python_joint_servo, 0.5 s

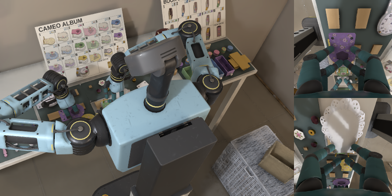R joints 94 25 -107 115 -93 66 86, 359 1 84, -1 15 -99, -100 -6 0, 37, tips 19 -26 131, 19 27 132, -19 11 127, -19 -12 127. L joints 98 69 -111 131 -91 67 60, 359 189 97, 0 -21 -98, 100 -1 0, 37, tips 19 25 131, 19 -29 132, -19 -7 127, -19 7 127. Torso joints 690. Base. Camera -371 351 1204, 48 -36 -80, -46 -88 12
right.servo_j([1.643, 0.431, -1.868, 2.004, -1.618, 1.148, 1.506])
right.gripper.move(0.037)
right.move_thumb(0.019, -0.026, 0.131)
right.move_index(0.019, 0.027, 0.132)
right.move_middle(-0.019, 0.011, 0.127)
right.move_ring(-0.019, -0.012, 0.127)
left.servo_j([1.702, 1.205, -1.934, 2.285, -1.590, 1.175, 1.044])
left.gripper.move(0.037)
left.move_thumb(0.019, 0.025, 0.131)
left.move_index(0.019, -0.029, 0.132)
left.move_middle(-0.019, -0.007, 0.127)
left.move_ring(-0.019, 0.007, 0.127)
torso.move(0.690)
base.move(0.000, 0.000, 0.000)

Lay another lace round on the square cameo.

right.servo_j([1.640, 0.423, -1.864, 2.005, -1.631, 1.143, 1.583])
right.gripper.move(0.022)
right.move_thumb(0.019, -0.016, 0.128)
right.move_index(0.019, 0.010, 0.126)
left.gripper.move(0.022)
left.move_thumb(0.019, 0.013, 0.127)
left.move_index(0.019, -0.009, 0.126)
left.move_middle(-0.019, -0.004, 0.125)
left.move_ring(-0.019, 0.006, 0.126)
